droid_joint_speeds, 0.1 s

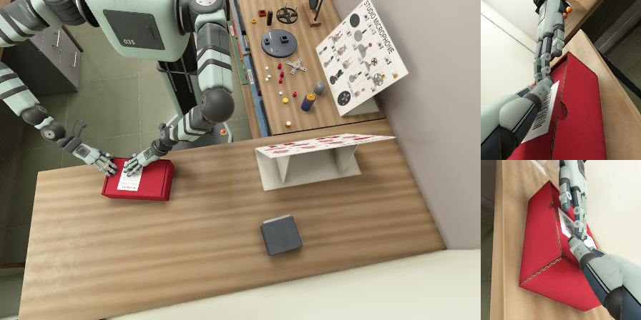R joints 82 59 49 101 -1 -10 -117, 430 -196 842, 9 18 -98, 44 88 20, 25, tips 47 87 62, 22 120 82, 3 129 84, -15 121 82. L joints 88 16 34 105 -16 30 -84, 416 -23 845, 12 -18 -98, -54 81 -21, 23, tips 47 -87 63, 22 -120 81, 9 -126 89, -14 -119 85. Torso joints 825. Base. Camera 709 370 1754, -36 -3 -93, -11 99 2

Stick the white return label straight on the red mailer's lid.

[0.01, 0.00, 0.00, 0.01, 0.00, 0.01, 0.00, 0.87, 0.000, 0.000, 0.000, 0.000, 0.000, 0.000, 0.000, 0.000, 0.000, 0.000, 0.000, 0.000, 0.04, -0.03, 0.00, -0.41, 0.07, -0.41, 0.15, 0.90, 0.000, 0.000, 0.000, 0.000, 0.000, 0.000, 0.001, -0.014, -0.010, 0.000, 0.000, 0.000, 0.000, 0.000, 0.000, 0.00]
